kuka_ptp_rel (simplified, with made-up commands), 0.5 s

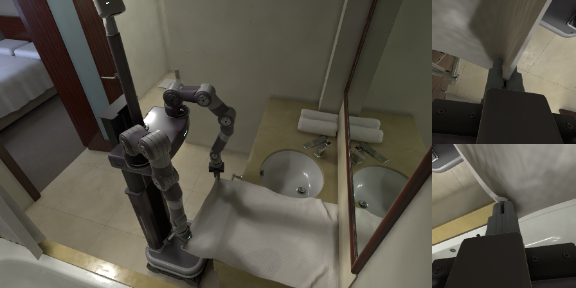R joints 24 69 92 21 6 -2 -104, 235 -267 812, 0 0 -100, 97 -26 0, 3. L joints 9 88 38 77 0 -23 -84, 255 218 810, 1 0 -100, -97 -25 -1, 7. Torso joints 989. Camera 667 -857 2094, -27 71 -65, 95 32 -4

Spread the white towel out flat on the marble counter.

R: PTP_REL {A1 1.04, A2 2.86, A3 -1.11, A4 0.34, A5 -2.87, A6 -2.10, A7 1.84}
R: GRIP(2.9)
L: PTP_REL {A1 1.40, A2 1.80, A3 1.18, A4 -1.52, A5 0.00, A6 -1.46, A7 -1.40}
L: GRIP(0.2)
SET_torso({t1 -4.5})
